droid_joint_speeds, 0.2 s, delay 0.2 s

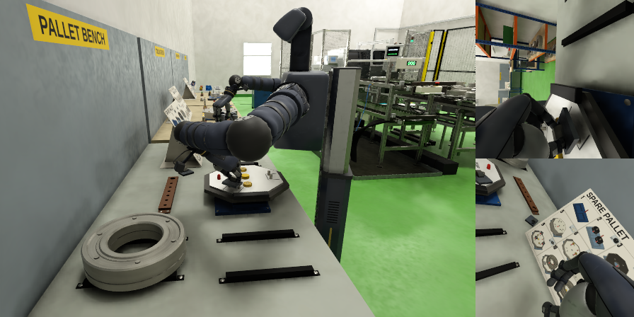R joints 71 84 -65 117 107 -62 -26, 439 -310 171, 0 0 -100, 57 82 0, 22, tips 15 28 124, 24 65 125, 7 65 125, -10 40 66, -21 39 60. L joints 58 83 -71 128 126 -97 -163, 234 262 100, -11 -62 -78, 97 -22 4, 3, tips 14 -37 123, 15 -64 125, 7 -45 63, -10 -43 56, -22 -42 51. Torso joints 691. Base. Camera 12 1100 463, 23 -92 -32, -97 -24 0

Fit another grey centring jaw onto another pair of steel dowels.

[0.00, 0.00, 0.00, 0.00, 0.00, 0.00, 0.00, 0.77, 0.000, 0.000, 0.000, 0.000, 0.000, 0.000, 0.000, 0.000, 0.000, 0.000, 0.000, 0.000, 0.000, 0.000, 0.000, 0.00, 0.00, 0.00, 0.00, 0.00, 0.00, 0.00, 1.00, 0.000, 0.006, 0.005, 0.000, 0.000, 0.000, 0.000, 0.000, 0.000, 0.000, 0.000, 0.000, 0.000, 0.000, 0.000, 0.000, 0.000, 0.000, 0.00]
